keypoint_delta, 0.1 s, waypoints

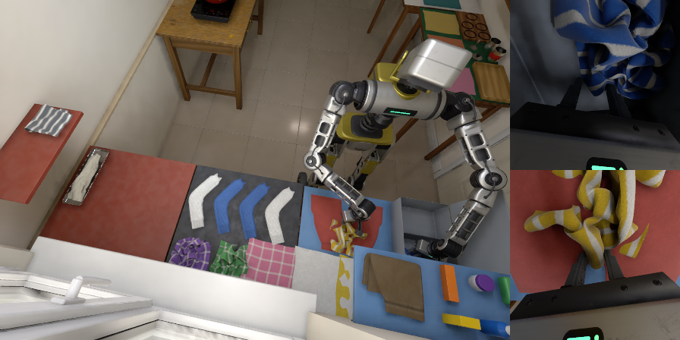R 472 1180 300, 0 100 0, -100 0 -8, 32. L 766 1177 147, 0 100 0, -87 0 49, 46. Base. Camera 1980, 2 90 44, 100 -2 0

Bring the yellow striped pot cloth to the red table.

R501500499491501500506500503 L500499501500501498500500498 B500500500
